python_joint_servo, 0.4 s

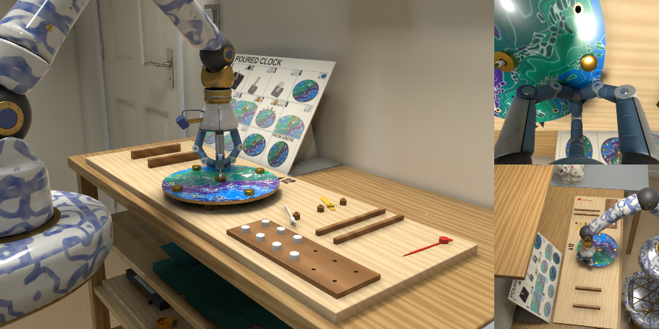R joints -16 33 -3 100 2 47 -49, 520 108 42, -1 0 -100, 50 87 0, 10, tips 0 -13 132, 11 7 132, -11 6 132. Torso joints 491. Base. Camera -52 -783 355, 57 78 -28, 81 -59 -1
arm.servo_j([-0.272, 0.584, -0.055, 1.753, 0.043, 0.812, -0.851])
arm.gripper.move(0.010)
arm.move_thumb(0.000, -0.013, 0.132)
arm.move_index(0.011, 0.007, 0.132)
arm.move_middle(-0.011, 0.006, 0.132)
torso.move(0.491)
base.move(0.000, 0.000, 0.000)

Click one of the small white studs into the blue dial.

arm.servo_j([-0.260, 0.536, -0.057, 1.757, 0.038, 0.857, -0.861])
arm.gripper.move(0.017)
arm.move_thumb(0.000, -0.017, 0.131)
arm.move_index(0.014, 0.008, 0.132)
arm.move_middle(-0.015, 0.009, 0.131)
